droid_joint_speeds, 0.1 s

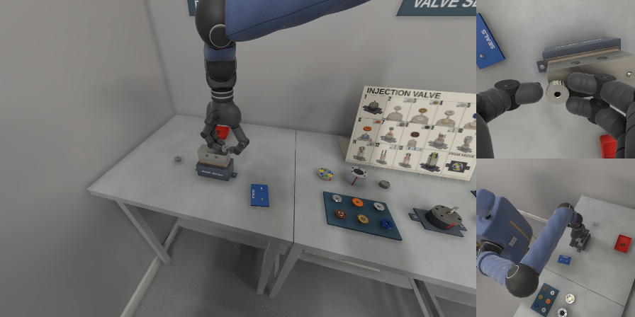R joints 128 15 -107 115 -68 30 127, 603 69 121, 0 0 -100, 44 90 0, 26, tips 0 -26 158, 15 22 160, -15 23 161. Torso joints 503. Base. Head 3 40. Camera 141 1 478, 76 4 -65, 5 -100 0

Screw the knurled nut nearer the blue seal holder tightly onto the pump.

[0.09, -0.02, -0.13, 0.01, 0.15, 0.04, -1.69, 0.83, 0.000, 0.015, -0.001, 0.000, 0.000, 0.000, 0.000, 0.000, 0.000, 0.005, 0.000, 0.000, 0.00, 0.00, 0.00]
